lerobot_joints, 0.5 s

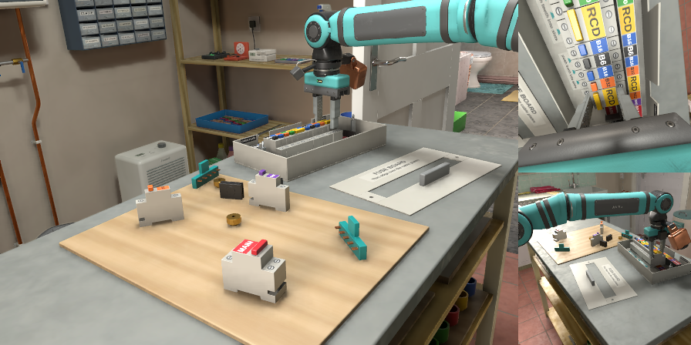R joints 8 25 69 0 85 90, 905 -113 72, 1 0 -100, 99 -13 1, 43. Base. Camera 235 829 377, 65 -67 -35, -73 -68 -6
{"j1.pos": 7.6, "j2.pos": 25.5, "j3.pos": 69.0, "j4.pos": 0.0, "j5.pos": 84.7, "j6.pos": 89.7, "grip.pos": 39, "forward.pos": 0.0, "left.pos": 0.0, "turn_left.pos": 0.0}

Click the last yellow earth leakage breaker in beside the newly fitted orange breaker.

{"j1.pos": 7.7, "j2.pos": 25.8, "j3.pos": 68.3, "j4.pos": 0.1, "j5.pos": 85.6, "j6.pos": 89.7, "grip.pos": 30, "forward.pos": -0.1, "left.pos": 0.0, "turn_left.pos": 0.0}
